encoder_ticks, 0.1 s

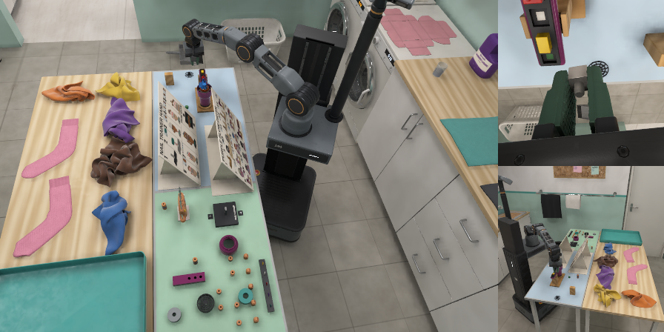R joints 110 62 44 0 73 37, -150 -592 190, -1 -1 -100, 55 -83 0, 15. Torso joints 558. Base. Camera 1162 12 1347, -55 -11 -83, -29 95 7
3295,2755,2549,2047,2882,2469,15,558,0,0,2048

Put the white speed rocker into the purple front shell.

3293,2753,2553,2045,2881,2466,8,558,0,0,2050
